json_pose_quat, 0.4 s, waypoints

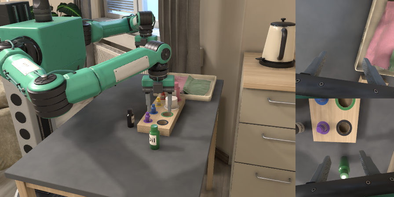R 620 -169 922, 1 1 -100, 98 21 1, 63. L 417 313 964, 0 0 -100, 100 0 0, 79. Base. Camera 863 -1016 1355, -29 87 -41, 95 31 -4
{"right": {"position": [0.620, -0.169, 0.922], "rotation": [0.003, 0.628, 0.778, 0.006], "gripper": 0.063}, "left": {"position": [0.417, 0.313, 0.964], "rotation": [0.003, 0.708, 0.706, -0.001], "gripper": 0.079}, "base": [0.000, 0.000, 0.000]}

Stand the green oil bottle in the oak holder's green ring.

{"right": {"position": [0.622, -0.243, 0.915], "rotation": [0.003, 0.705, 0.709, 0.004]}, "left": {"position": [0.417, 0.313, 0.965]}}
